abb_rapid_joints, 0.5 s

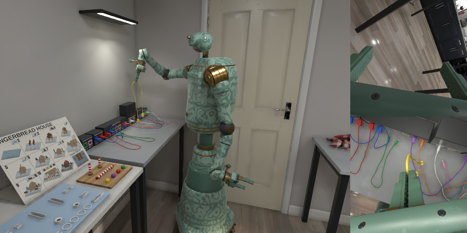R joints 72 59 -38 105 132 -140 -93, 474 -357 1268, 31 6 -95, 5 -100 -4, 2. L joints -17 -2 9 39 8 -106 73, -166 320 691, -90 31 -32, -2 69 72, 110. Torso joints 462. Base. Camera 481 1393 1437, -17 -95 -26, -98 18 1
T_ROB_R: MoveAbsJ [72.0,58.8,-38.5,104.7,131.7,-139.8,-92.9], vmax, fine, tool0;
T_ROB_R: g_MoveTo 2.5;
T_ROB_L: MoveAbsJ [-17.3,-1.6,9.2,38.7,7.6,-106.1,72.9], vmax, fine, tool0;
T_ROB_L: g_MoveTo 110.0;
Set_torso [461.6];
Set_base [0.0,0.0,0.0];

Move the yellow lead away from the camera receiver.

T_ROB_R: MoveAbsJ [59.7,57.6,-35.3,111.3,120.9,-132.7,-93.9], vmax, fine, tool0;
T_ROB_R: g_MoveTo 0.0;
T_ROB_L: MoveAbsJ [-17.6,-1.6,9.3,39.2,7.7,-106.4,72.9], vmax, fine, tool0;
